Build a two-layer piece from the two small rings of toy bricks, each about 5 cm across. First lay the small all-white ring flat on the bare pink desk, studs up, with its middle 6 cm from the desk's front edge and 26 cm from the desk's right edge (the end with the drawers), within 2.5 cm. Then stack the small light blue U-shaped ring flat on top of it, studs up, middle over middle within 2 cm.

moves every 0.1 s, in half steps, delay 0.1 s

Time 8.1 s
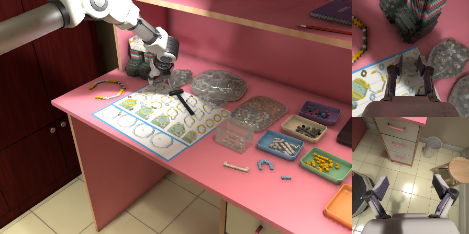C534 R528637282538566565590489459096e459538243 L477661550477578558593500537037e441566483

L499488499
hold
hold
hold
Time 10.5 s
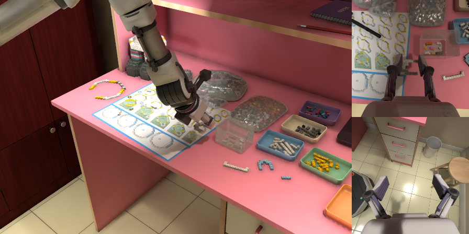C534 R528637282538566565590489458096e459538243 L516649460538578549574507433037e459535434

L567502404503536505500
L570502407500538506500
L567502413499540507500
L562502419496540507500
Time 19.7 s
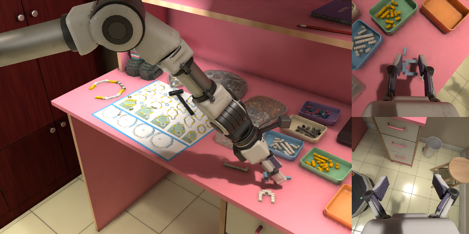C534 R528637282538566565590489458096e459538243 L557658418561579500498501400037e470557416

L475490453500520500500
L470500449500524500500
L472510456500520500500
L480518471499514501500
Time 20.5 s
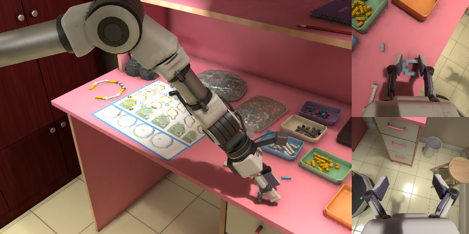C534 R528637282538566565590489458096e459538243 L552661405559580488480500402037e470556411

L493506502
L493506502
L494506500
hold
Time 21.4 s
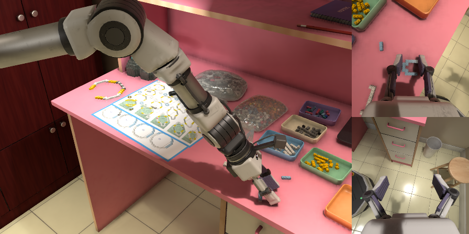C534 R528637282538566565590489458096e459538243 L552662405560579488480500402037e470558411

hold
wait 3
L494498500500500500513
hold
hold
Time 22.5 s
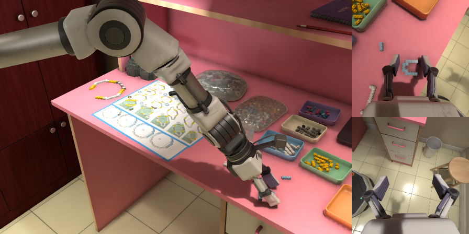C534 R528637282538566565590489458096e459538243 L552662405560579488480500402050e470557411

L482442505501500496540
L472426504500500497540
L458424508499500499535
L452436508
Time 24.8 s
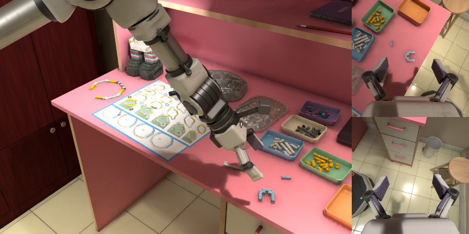C534 R528637282538566565590489458096e459538243 L543641407562578488480500402096e461535411

hold
hold
hold
hold
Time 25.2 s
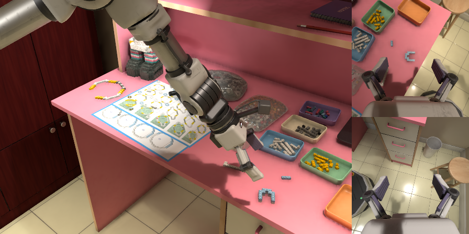C534 R528637282538566565590489458096e459538243 L543641407562578488480500402096e461535411

done
